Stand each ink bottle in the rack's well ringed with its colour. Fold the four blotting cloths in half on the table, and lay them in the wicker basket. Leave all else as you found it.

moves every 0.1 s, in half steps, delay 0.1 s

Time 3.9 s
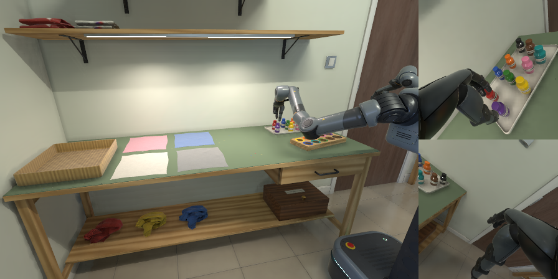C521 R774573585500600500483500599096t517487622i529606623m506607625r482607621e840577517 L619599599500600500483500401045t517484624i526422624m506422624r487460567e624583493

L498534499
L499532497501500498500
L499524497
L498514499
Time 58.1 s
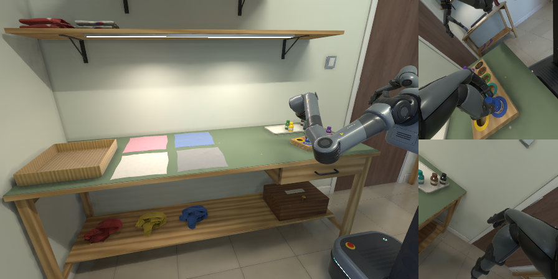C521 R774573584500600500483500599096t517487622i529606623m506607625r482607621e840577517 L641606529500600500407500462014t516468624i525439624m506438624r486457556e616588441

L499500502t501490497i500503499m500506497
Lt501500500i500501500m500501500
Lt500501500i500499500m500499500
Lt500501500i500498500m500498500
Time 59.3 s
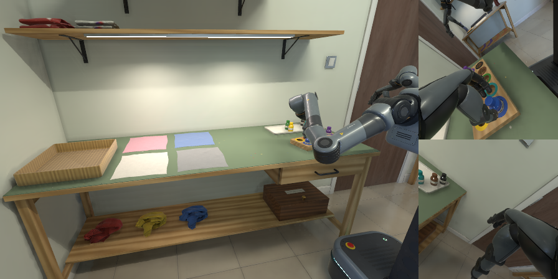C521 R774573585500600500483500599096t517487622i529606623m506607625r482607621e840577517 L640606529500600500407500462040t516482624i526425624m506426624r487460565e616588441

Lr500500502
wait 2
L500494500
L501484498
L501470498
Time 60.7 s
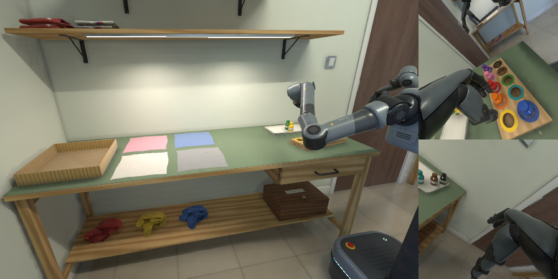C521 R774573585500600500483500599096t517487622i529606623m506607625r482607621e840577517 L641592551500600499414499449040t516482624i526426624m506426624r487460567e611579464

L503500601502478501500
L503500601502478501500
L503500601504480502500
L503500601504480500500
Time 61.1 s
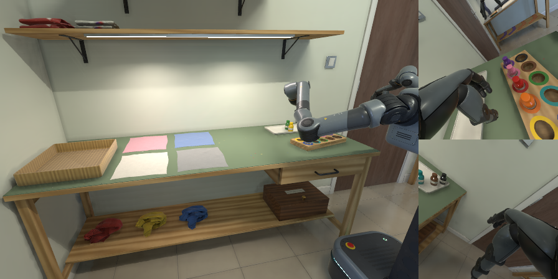C521 R774573585500600500483500599096t517487622i529606623m506607625r482607621e840577517 L641593573500600498423499437040t516482624i526426624m506426624r487460567e614577481

L502500603503480499500
L502502603502480501500
L503502601502478501500
L504504599502480501500
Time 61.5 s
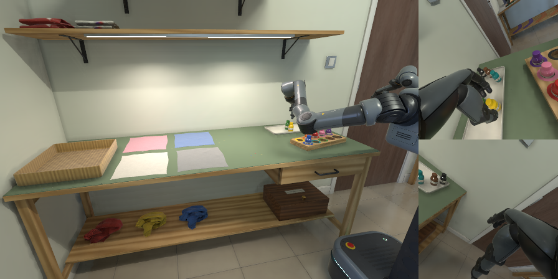C521 R774573585500600500483500599096t517487622i529606623m506607625r482607621e840577517 L641593595500600499433499426040t516482624i526426624m506426624r487460567e622573498

L503510597502480501500
L503532571504486502500
L503556540504492502500
L499562517
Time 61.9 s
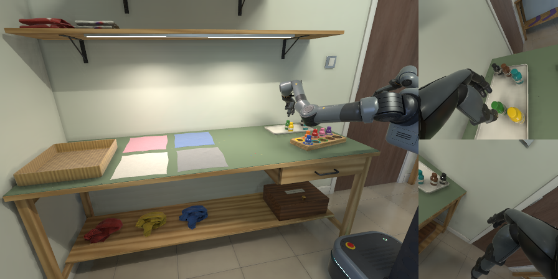C521 R775573585500600500483500599096t517487622i529606623m506607625r482607621e840577517 L641597612500600499442499419040t516482624i526426624m506426624r487460567e631571508

L498552504
L500536500
L503522499
L500510500
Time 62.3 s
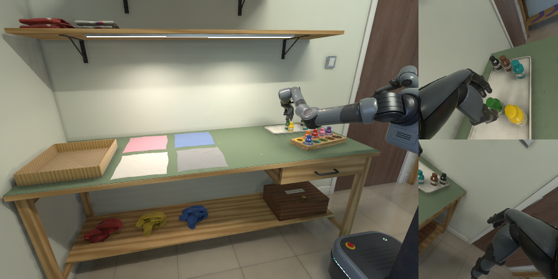C521 R774573585500600500483500599096t517487622i529606623m506607625r482607621e840577517 L641607613500600500443500418040t516482624i526426624m506426624r487460567e632574508

L500504500
hold
hold
Lt501496500i500501501m500503500
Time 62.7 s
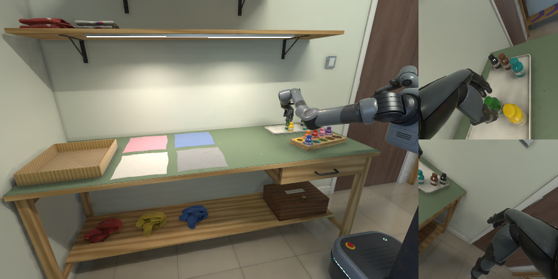C521 R774573585500600500483500599096t517487622i529606623m506607625r482607621e840577517 L641608613500600500443500418040t516482624i526426624m506426624r487460567e632574508

Lt501494500i500504501m500505500
Lm500505500
Lt500495500i499506500m500505500
Lt500495500i499507500m500505500
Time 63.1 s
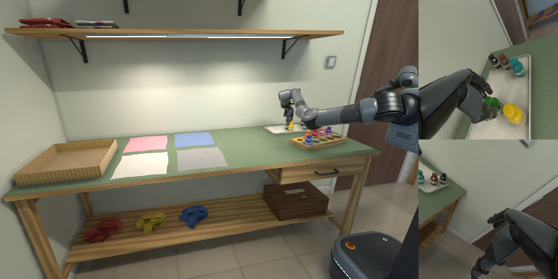C521 R774573585500600500483500599096t517487622i529606623m506607625r482607621e840577517 L641608613500600500443500418028t517476624i526430625m506431624r487460567e632574508

Lt500495500i499507500m500505500
Lt500495500i499507500m500505500
Lt500495500i499507500m500505500
Lt500499500i499507500m500505500
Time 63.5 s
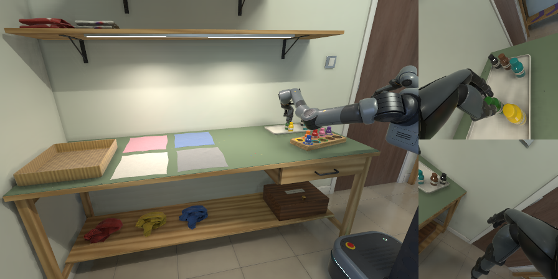C521 R774573585500600500483500599096t517487622i529606623m506607625r482607621e840577517 L641608613500600500443500418017t517471624i525438626m506437625r487460567e632574508

Lt500495499i500503499m500502499
Lt501487496i500505497m500504497r500500498
Lt502480493i499507496m500506496r500500497
Lt502480494i499509497m500507497r500500497
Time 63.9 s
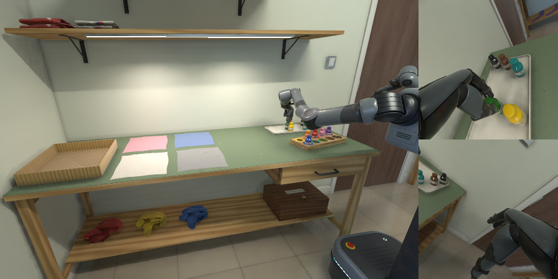C521 R774573585500600500483500599096t517487622i529606623m506607625r482607621e840577517 L641608613500600500443500418014t517469623i525440625m506437624r487460565e632574508

Li499510497m500509497r500500497
Lr500500497
Lr500500497
Lr500500497
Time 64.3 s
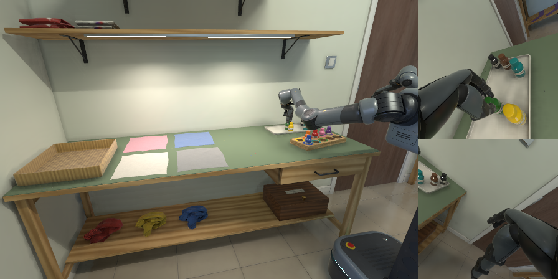C521 R774573585500600500483500599096t517487622i529606623m506607625r482607621e840577517 L641608613500600500443500418014t517469624i525440625m506438624r487460561e632574508

L500498500
L500492500r500499497
L500484500
L501472498
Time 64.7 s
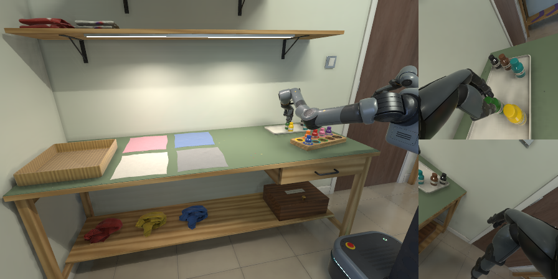C521 R774573585500600500483500599096t517487622i529606623m506607625r482607621e840577517 L641606613500600500443500418014t517469624i525440625m506438624r487459558e632574508

L501460498r500499499
L500444500
L501430498
L503418493
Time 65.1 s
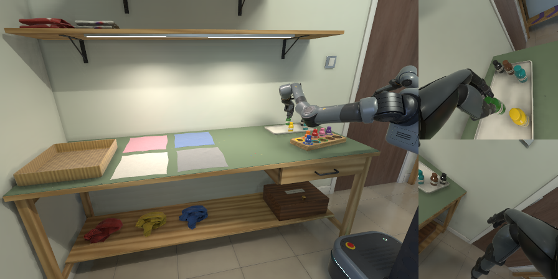C521 R774573585500600500483500599096t517487622i529606623m506607625r482607621e840577517 L641595613500600500443500418014t517469624i525440625m506438624r487458557e631569509

L507418479500504500500
L517442451500512500500
L527470425500518500500
L533492412498520499500
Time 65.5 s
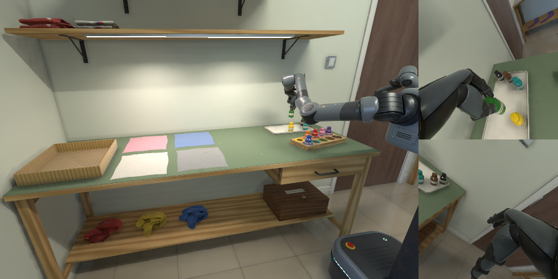C521 R774573585500600500483500599096t517487622i529606623m506607625r482607621e840577517 L645582603500600501437500422014t517469624i525440625m506438624r487458557e626569505

L535500408498520499500
L535502406498522499500e466522442
L535502408498522499500
L535502408498522499500
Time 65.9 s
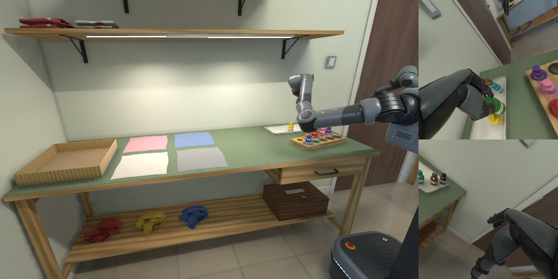C521 R774573585500600500483500599096t517487622i529606623m506607625r482607621e840577517 L652582584500600501426500433014t517469624i525440625m506438624r487458557e619574492

L535502408498522499500
L535500408498522499500
L536502409496522500500
L536502409497522501500
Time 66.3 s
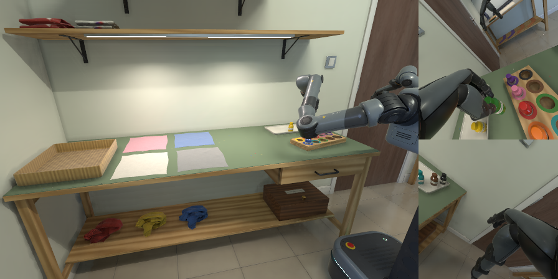C521 R774573585500600500483500598096t517487622i529606623m506607625r482607621e840577517 L660582565499600500416500446014t517469624i525440625m506437625r487458557e615578481

L535502408498522499500
L534508410498520499500
L531518417498518499500
L522538442496514498500
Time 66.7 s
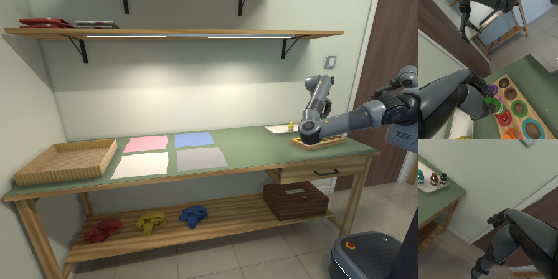C521 R774573584500600500483500599096t517487622i529606623m506607625r482607621e840577517 L668584544499600501409500460014t517469624i525440625m506437625r487458557e613581470

L513554469496508498500
L507556488
L502548496t503482494m500509496r500499500
L500532500
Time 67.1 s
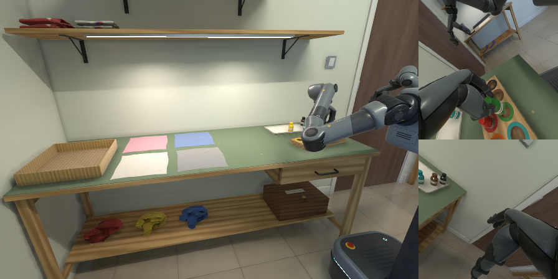C521 R774573585500600500483500599096t517487622i529606623m506607625r482607621e840577517 L669595542500600499408500462014t517469624i525440625m506437624r486458557e614586463

L500518500
L500508500
hold
hold
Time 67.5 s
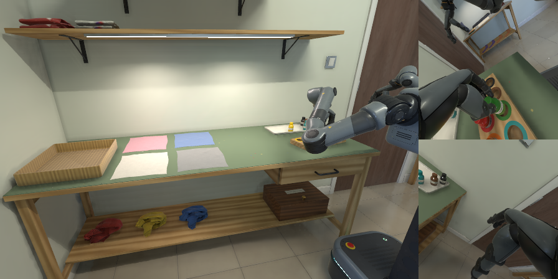C521 R774573585500600500483500599096t517487622i529606623m506607625r482607621e840577517 L669597542500600499408499462013t517469624i525440625m506438624r486457557e614587462

L500500500
L500504500
L500508500
L500510500
L501510498
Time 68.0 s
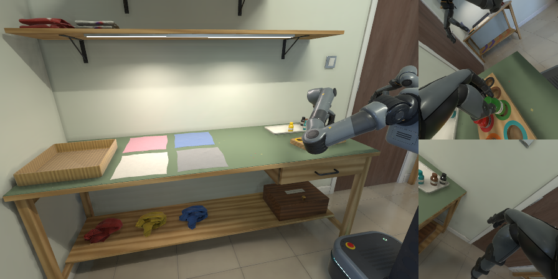C521 R774573585500600500483500599096t517487622i529606623m506607625r482607621e840577517 L669599542500600499408500462013t517469624i525440625m506438624r486457557e615587461

L501512498
L500512500
L500510500
L500510500
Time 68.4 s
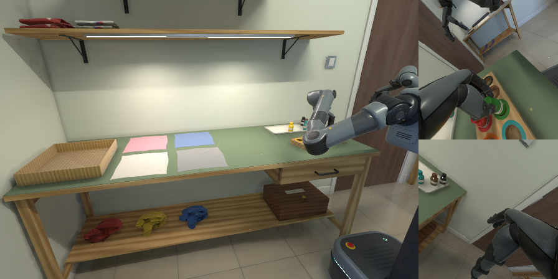C521 R774573585500600500483500599096t517487622i529606623m506607625r482607621e840577517 L669601542500600499408499462013t517469624i525440625m506438624r486457557e615588460

L500510500
L500510500
L500512500
L500512500
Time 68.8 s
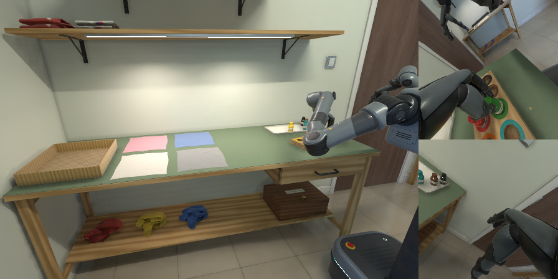C521 R774573585500600500483500599096t517487622i529606623m506607625r482607621e840577517 L669604542500600499408499462013t517469624i525440625m506438624r486457557e615588459

L500510500
L500510500
L500512500
L500512500
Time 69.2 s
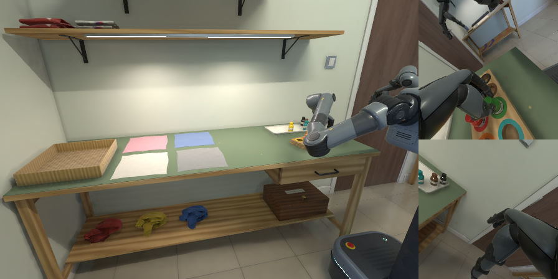C521 R774573585500600500483500599096t517487622i529606623m506607625r482607621e840577517 L669606542500600499408500462013t517469624i525440625m506438624r486457557e616589459

L500500500
hold
hold
hold
